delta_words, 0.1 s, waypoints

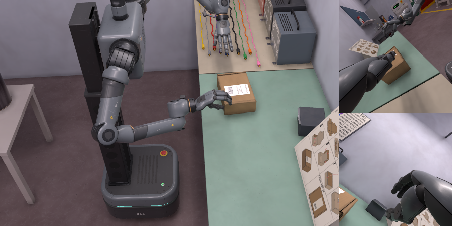R 158 1228 1314, 84 54 6, 54 -84 5, 36, tips 16 20 124, 26 73 125, 6 73 125, -15 73 121. L 185 1251 1780, 1 99 -15, -8 15 99, 28, tips 58 -103 74, 33 -143 97, 6 -153 101, -22 -142 100. Base. Camera 2181, -5 69 72, 100 7 0

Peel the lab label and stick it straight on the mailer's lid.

done
